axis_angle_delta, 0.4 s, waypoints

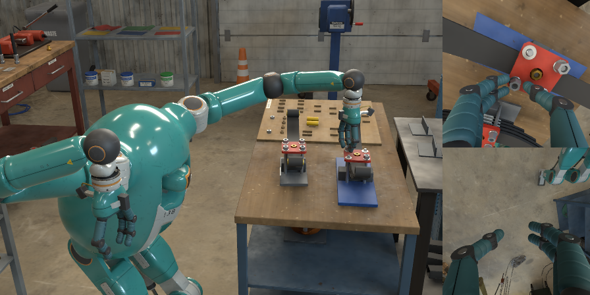R 267 -460 233, 0 0 -100, 0 100 0, 40, tips 0 -29 145, 12 28 146, -12 28 146. L 567 463 127, 0 0 -100, 59 -81 0, 21, tips 0 20 145, 12 -19 146, -12 -19 146. Base. Camera 896 -1214 886, -40 82 -41, 91 42 -4

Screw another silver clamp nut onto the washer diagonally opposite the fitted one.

right position: 0.0 0.0 -0.1; rotation: 0.11 -0.98 -0.15 0.4; gripper: 4.1; thumb: 0.0 0.0 0.0; index: 0.0 0.0 0.1; middle: 0.0 0.0 0.0
left position: 0.1 0.3 0.0; rotation: 0.01 0.00 1.00 51.4; gripper: 2.2; thumb: 0.0 0.0 0.0; index: 0.0 -0.1 0.0; middle: 0.0 0.0 0.0
base: 0.0 0.0 0.0
